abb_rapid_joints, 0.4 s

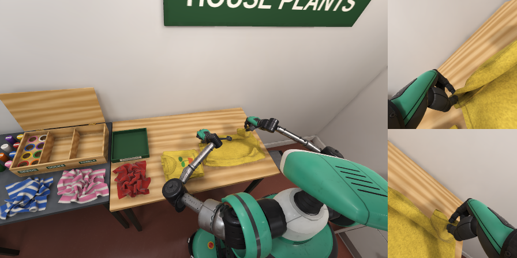R joints 65 47 -59 108 36 -72 52, 587 -155 125, 14 1 -99, 99 6 15, 0, tips 15 39 123, 17 54 124, 6 45 62, -10 43 56, -22 42 51. L joints 59 38 -62 102 20 -75 55, 595 132 56, 15 11 -98, -99 2 -15, 0, tips 15 -39 123, 16 -54 125, 6 -45 63, -10 -43 56, -22 -42 51. Torso joints 233. Base. Camera -17 449 971, 60 -24 -76, -25 -96 10
T_ROB_R: MoveAbsJ [65.1,47.5,-58.8,108.4,36.4,-72.0,51.8], vmax, fine, tool0;
T_ROB_R: g_MoveTo 0.0;
T_ROB_R: Set_thumb [15.5,38.9,123.1];
T_ROB_R: Set_index [17.0,54.0,124.2];
T_ROB_R: Set_middle [6.3,45.1,62.5];
T_ROB_R: Set_ring [-10.0,43.1,55.9];
T_ROB_R: Set_little [-21.8,41.5,51.1];
T_ROB_L: MoveAbsJ [58.9,37.6,-61.7,101.6,20.5,-74.7,54.6], vmax, fine, tool0;
T_ROB_L: g_MoveTo 0.0;
T_ROB_L: Set_thumb [14.9,-38.6,123.3];
T_ROB_L: Set_index [16.3,-54.3,124.7];
T_ROB_L: Set_middle [6.4,-44.9,62.7];
T_ROB_L: Set_ring [-10.2,-42.7,55.9];
T_ROB_L: Set_little [-21.8,-41.5,51.1];
Set_torso [232.5];
Set_base [0.0,0.0,0.0];

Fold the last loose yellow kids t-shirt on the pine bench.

T_ROB_R: MoveAbsJ [60.6,51.2,-59.1,118.9,29.5,-76.3,61.0], vmax, fine, tool0;
T_ROB_R: Set_thumb [16.5,49.7,119.1];
T_ROB_R: Set_index [18.5,43.9,120.1];
T_ROB_R: Set_middle [6.3,44.5,62.8];
T_ROB_R: Set_ring [-10.1,43.4,55.8];
T_ROB_R: Set_little [-21.4,41.5,51.1];
T_ROB_L: MoveAbsJ [56.3,40.2,-62.4,106.5,15.6,-73.5,57.5], vmax, fine, tool0;
T_ROB_L: Set_thumb [16.4,-49.2,120.0];
T_ROB_L: Set_index [18.1,-43.1,120.5];
T_ROB_L: Set_middle [6.4,-44.3,62.9];
T_ROB_L: Set_ring [-10.4,-42.9,55.5];
T_ROB_L: Set_little [-21.4,-41.5,51.1];
Set_base [0.0,-0.1,0.0];
